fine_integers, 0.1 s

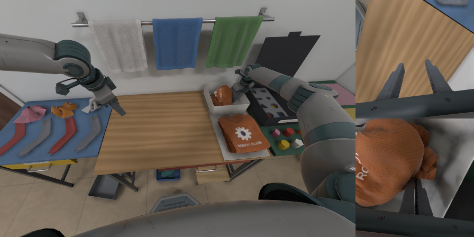R 732 -534 33, 13 2 -99, 18 -98 0, 4. L 546 182 272, 23 -6 -97, 85 50 17, 51. Base. Camera 129 -13 686, 60 -10 -79, -17 -99 0
73209,-53412,3329,-31110,-2851,-2042,389,54610,18222,27238,14596,25143,939,5066,0,0,0

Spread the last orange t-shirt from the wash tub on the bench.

73195,-53387,3483,-31135,-2861,-2006,622,54629,18199,27233,14597,25146,939,5066,3,3,4
